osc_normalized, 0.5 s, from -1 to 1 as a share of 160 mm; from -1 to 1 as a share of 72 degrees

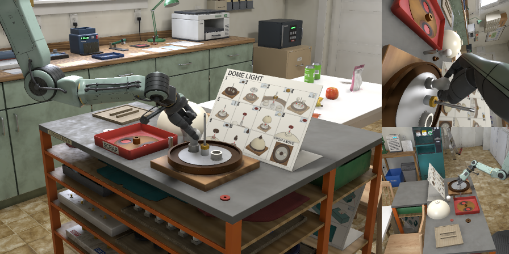R 629 -108 111, 61 -10 -79, 17 99 0, 22, tips 19 27 148, 20 84 150, 8 52 85, -13 48 76. Base. Camera 147 -1456 606, 32 90 -31, 94 -34 -1

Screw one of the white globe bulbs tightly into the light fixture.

[0.008, 0.016, 0.000, 0.002, 0.003, -0.417, 0.88, -0.001, 0.008, 0.003, 0.001, -0.008, 0.004, 0.001, 0.001, -0.034, 0.000, 0.007, -0.023, 0.000, 0.000, 0.000]
